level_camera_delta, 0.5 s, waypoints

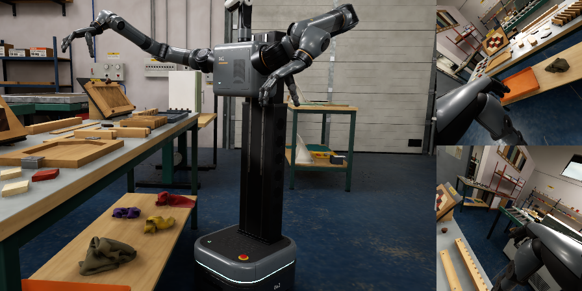R -632 -134 1694, -10 96 -26, -91 -20 -37, 96, tips 17 -13 122, 29 106 123, 6 107 125, -18 107 121. L 195 55 1166, -1 100 -1, 97 1 24, 96, tips 17 13 122, 29 -106 123, 6 -107 125, -18 -107 121. Base. Camera 1051, 0 17 99, 100 -2 0

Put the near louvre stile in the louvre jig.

R420580460501532488500i500500500m500500500r500500500 B500500500
